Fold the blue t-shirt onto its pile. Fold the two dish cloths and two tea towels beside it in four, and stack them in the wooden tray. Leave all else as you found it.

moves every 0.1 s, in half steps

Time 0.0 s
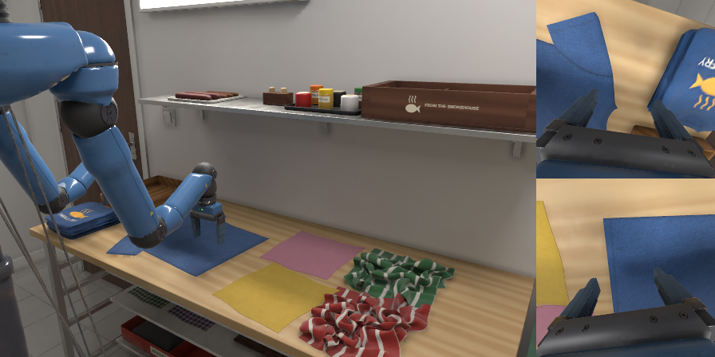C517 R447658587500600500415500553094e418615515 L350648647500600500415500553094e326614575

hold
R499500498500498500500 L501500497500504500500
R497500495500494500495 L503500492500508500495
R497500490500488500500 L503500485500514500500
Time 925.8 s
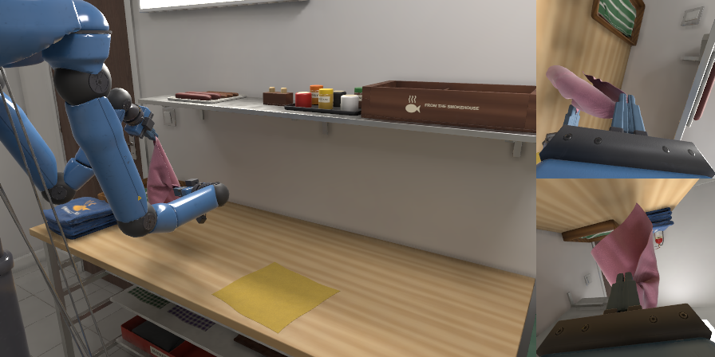C517 R417623615429518568431501428002e415604508 L399576625521565573533425557002e341600560

L504498503
hold
R500500500
hold
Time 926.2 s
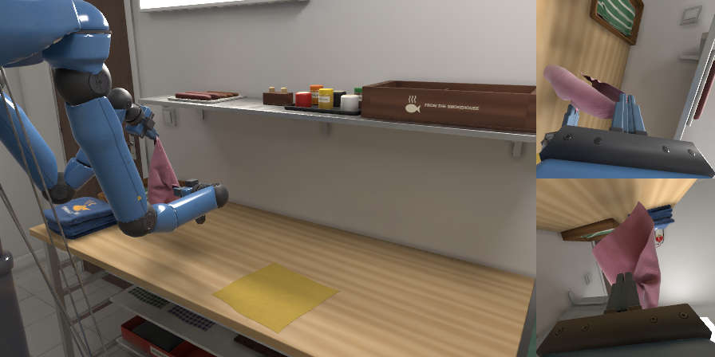C517 R416623615429517569430500428002e415604508 L399576625521564574533425556002e342600560

hold
hold
hold
hold
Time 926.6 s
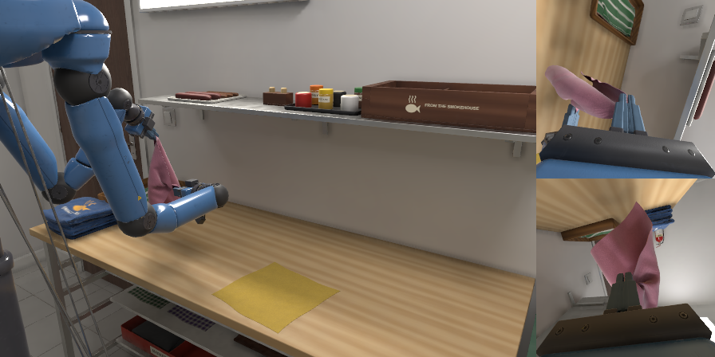C517 R416623615429517569430500428002e415604508 L399576625521564574534425556002e341600560

hold
hold
hold
hold
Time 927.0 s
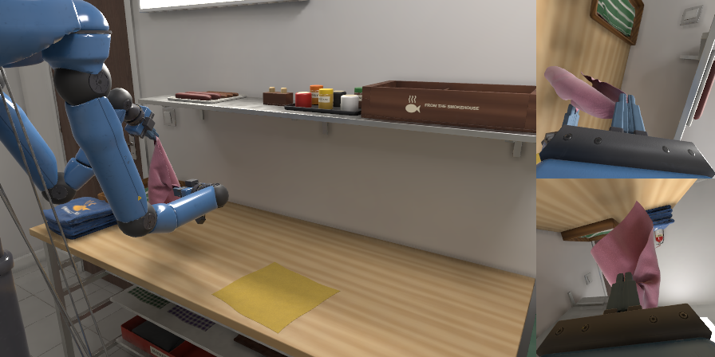C517 R416623615429517569430500428002e415604508 L399576625521564574534425556002e341600560

hold
hold
hold
hold
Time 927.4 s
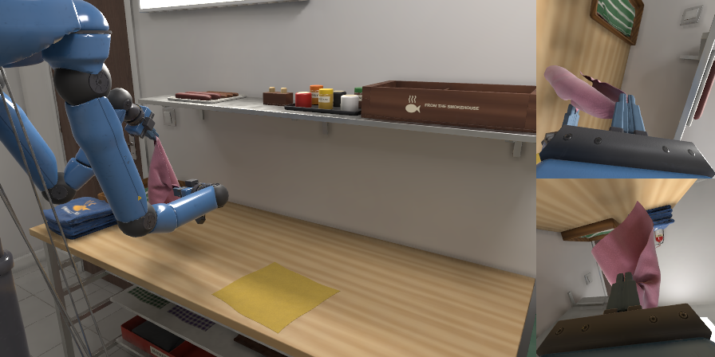C517 R416623615429517569430500428002e415604508 L399576625521564574534425556002e341600560

hold
R500498500500500500518
R501498497500500500530
R504498495
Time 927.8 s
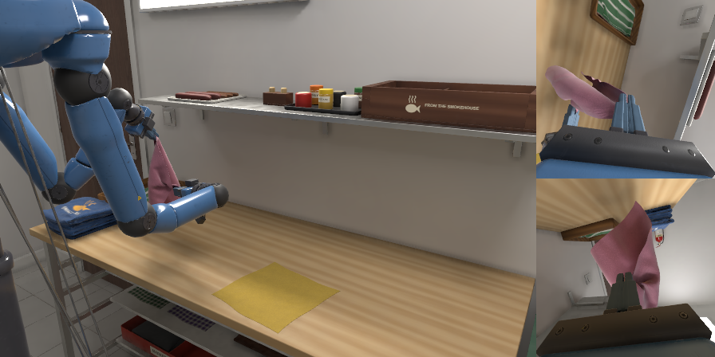C517 R416623615429517569431500428005e415604508 L399576625521564574534425556002e341600560

R509498491
R517498485
R522498477
R529498469
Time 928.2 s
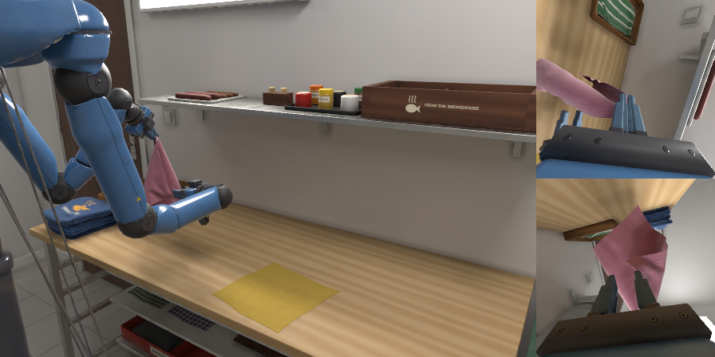C517 R421623611429517569430500428032e415604506 L399576625521564574534425556002e341600560

R534498466
R533498467
R527500473
R521500480
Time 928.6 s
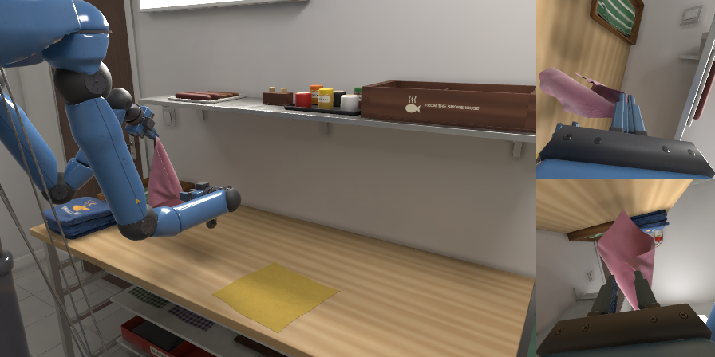C517 R427623605429517569430500428032e416604504 L399576625521564574534425556002e341600560

R515500486
hold
hold
R500500500
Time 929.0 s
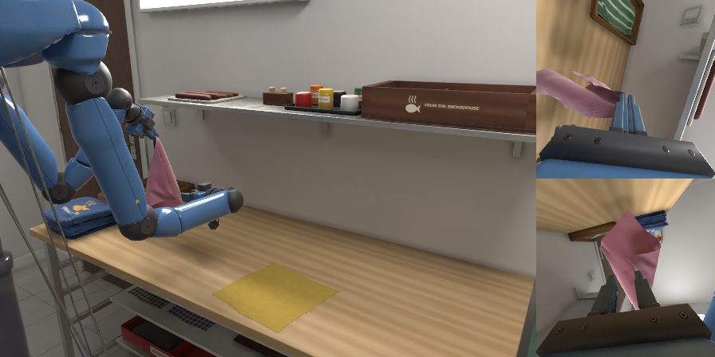C517 R429623603429517569430500428032e417604504 L399576625521564574534425556002e341600560

hold
hold
hold
hold
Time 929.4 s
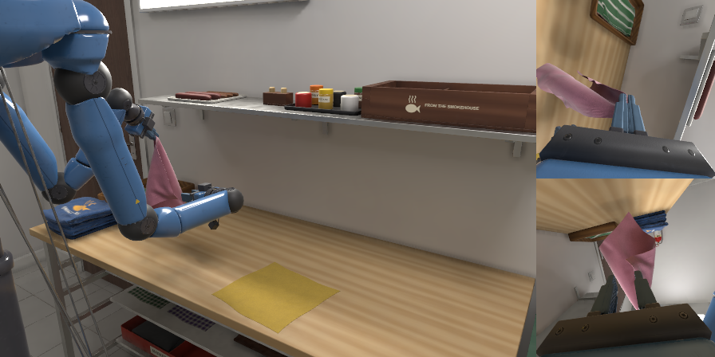C517 R429623603429517569430500428032e417604504 L399576625521564574534425556002e341600560

hold
hold
hold
hold
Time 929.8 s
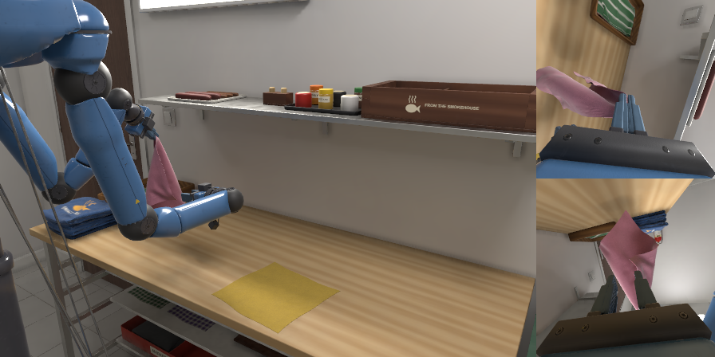C517 R429623603429517569430500428032e417604504 L399576625521564574534425556002e341600560

hold
hold
hold
hold
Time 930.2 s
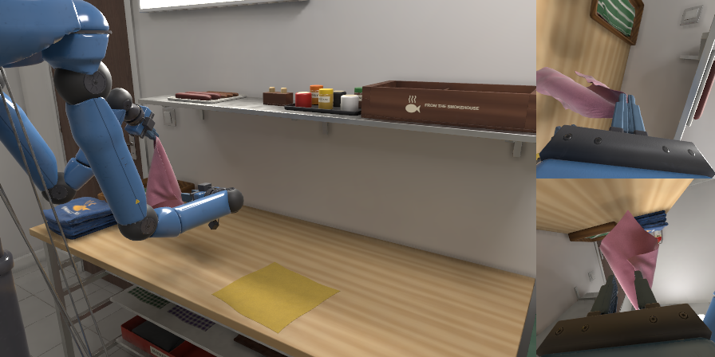C517 R429623603429517569430500428032e417604504 L399576625521564574534425556002e341600560

hold
hold
hold
hold
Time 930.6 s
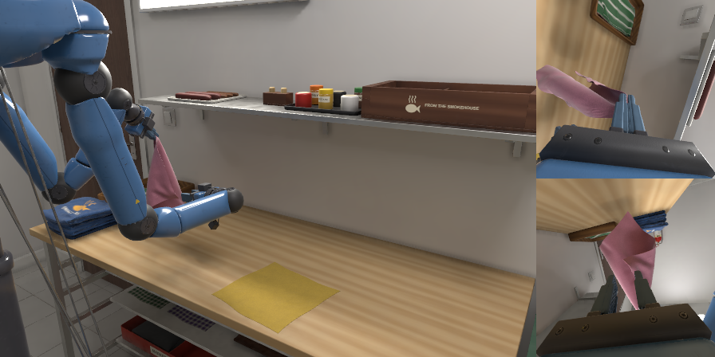C517 R429623603429517569430500428032e417604504 L399576625521564574534425556002e341600560

hold
hold
hold
hold
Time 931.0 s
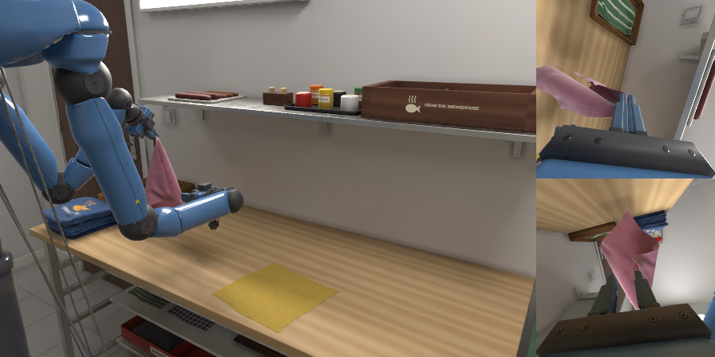C517 R429623603429517569430500428032e417604504 L399576625521564574534425556002e341600560

hold
hold
hold
hold
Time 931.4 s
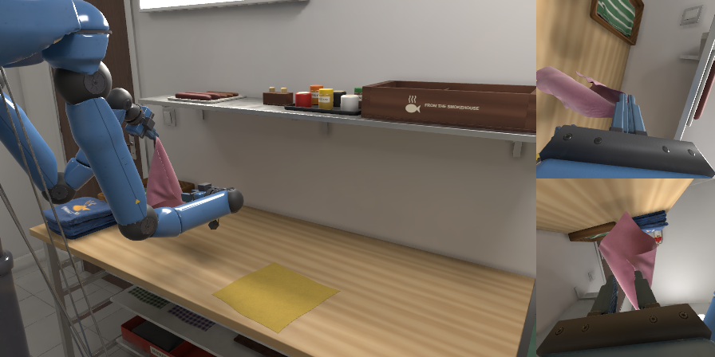C517 R429623603429517569430500428032e417604504 L399576625521564574534425556002e341600560

hold
hold
hold
hold
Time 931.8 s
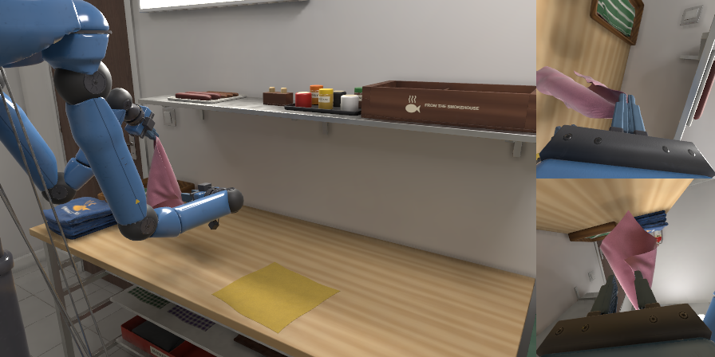C517 R429623603429517569430500428032e417604504 L399576625521564574534425556002e341600560

hold
hold
hold
hold
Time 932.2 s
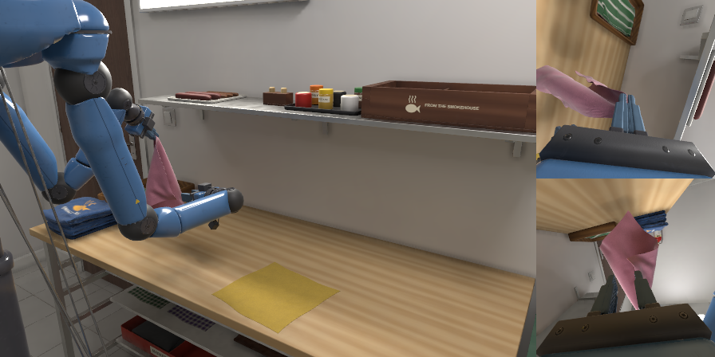C517 R429623603429517569430500428032e417604504 L399576625521564574534425556002e341600560

hold
hold
hold
hold
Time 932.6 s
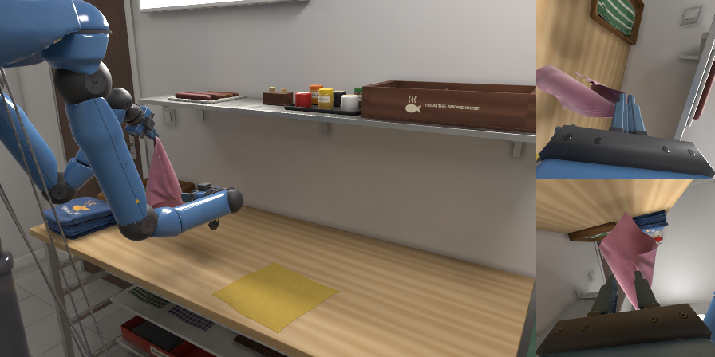C517 R429623603429517569430500428032e417604504 L399576625521564574534425556002e341600560

hold
hold
R492500502
R481502503
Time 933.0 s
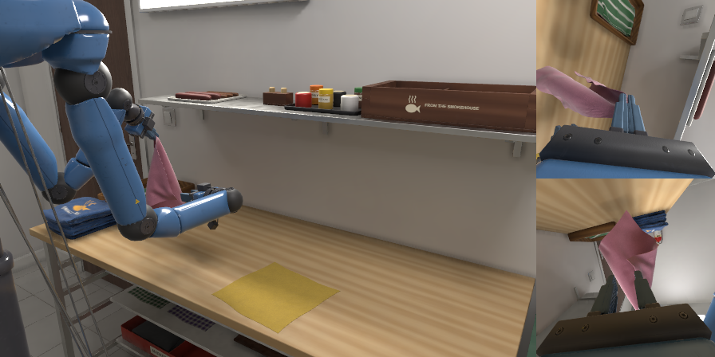C517 R428623603429517569430500428032e416604504 L399576625521564574534425556002e341600560

R472506503
R465506507
R462508513
R463508515
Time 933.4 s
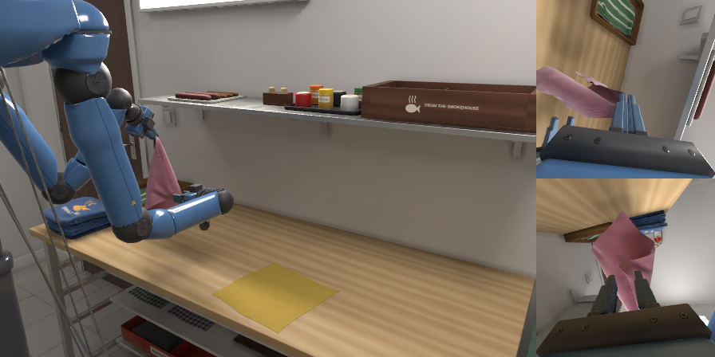C517 R420625605429517569430500428032e413605502 L399576625521564574534425556002e341600560

R467508519
R473506521
R478506518
R481504516
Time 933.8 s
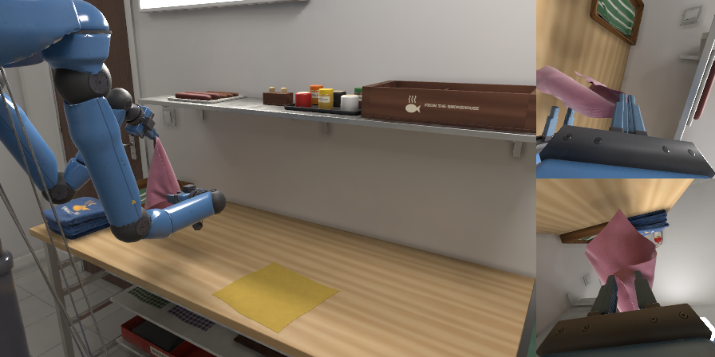C517 R414626609429517569431500428032e412605503 L399576625521564574534425556002e341600560

R486502512
R490500507
hold
hold
